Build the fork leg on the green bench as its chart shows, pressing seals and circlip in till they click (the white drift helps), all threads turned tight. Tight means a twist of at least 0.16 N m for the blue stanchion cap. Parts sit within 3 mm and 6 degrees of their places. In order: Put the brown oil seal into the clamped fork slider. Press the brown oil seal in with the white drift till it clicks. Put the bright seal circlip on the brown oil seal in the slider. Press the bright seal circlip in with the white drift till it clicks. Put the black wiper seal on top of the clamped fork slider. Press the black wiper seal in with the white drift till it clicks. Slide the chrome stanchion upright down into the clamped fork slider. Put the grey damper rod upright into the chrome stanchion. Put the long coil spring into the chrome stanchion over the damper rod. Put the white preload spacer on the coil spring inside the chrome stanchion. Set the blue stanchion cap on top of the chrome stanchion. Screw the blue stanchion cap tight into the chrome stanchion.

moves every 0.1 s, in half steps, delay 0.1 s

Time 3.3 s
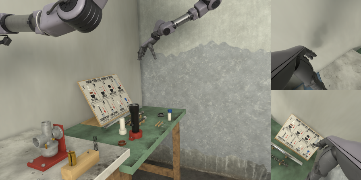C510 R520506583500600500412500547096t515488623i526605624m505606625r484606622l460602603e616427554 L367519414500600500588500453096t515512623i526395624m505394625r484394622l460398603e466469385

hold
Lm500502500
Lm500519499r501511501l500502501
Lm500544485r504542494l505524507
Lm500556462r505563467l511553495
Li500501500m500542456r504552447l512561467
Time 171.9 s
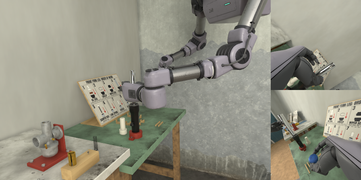C510 R528553551519564425402513487014t515526624i522565626m505545564r488542556l472540551e615485612 L497534468517499599599500483044t515483624i523424625m505424625r489460566l473463559e586505431

R447424441498498500500 L481526551
R445422439 L488516527
R445424441 L495506510
R447424441498498502500
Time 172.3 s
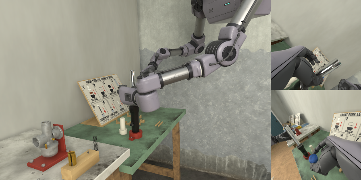C510 R517537539519563425402513486014t515526624i522565626m505545564r488542556l472540551e609493605 L494537476518500598598500482044t515483624i523424625m505424625r489460566l473463559e581502434

R445422439
R445422441498498500500
R445424441498498500500
R446424437500496500500
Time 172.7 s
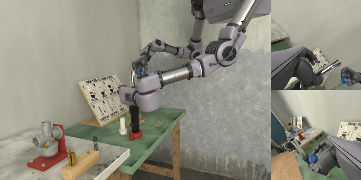C510 R505520526520563425402512484014t515526624i522565626m505545564r488542556l472540551e597503591 L494537476518500598598500482044t515483624i523424625m505424625r489460566l473463559e581502435

R448430433500494500500
R446442421500488500500
R451462411502482500500
R460484402502476500500
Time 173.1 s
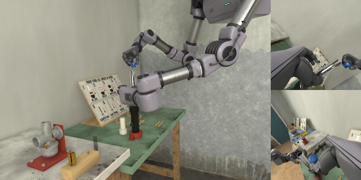C510 R495509510527563427404513476014t515526624i522565626m505545564r488542556l472540551e579510565 L494537476518500598598500482044t515483624i523424625m505424625r489460566l473463559e581502435

R468500400502472500500
R475506412502474500500
R482506433504480500500
R490506465502488500500
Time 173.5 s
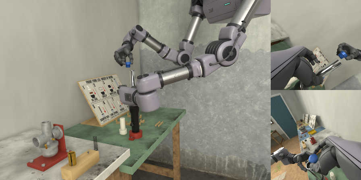C510 R490509492540564434410513459014t515526624i522565626m505545564r488542556l472540551e567507541 L494537475518500598598500482044t515483624i523424625m505424625r489460566l473463559e581502435

R497502488
hold
hold
hold
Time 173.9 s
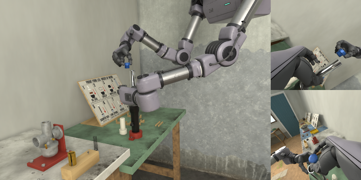C510 R489509490541564435411513457014t515526624i522565626m505545564r488542556l472540551e566507540 L494537476518500598598500482044t515483624i523424625m505424625r489460566l473463559e581502435

R500500502
R506502500 L502500506
R514504499500500498500 L503500520
R522506497502500496500 L504502532
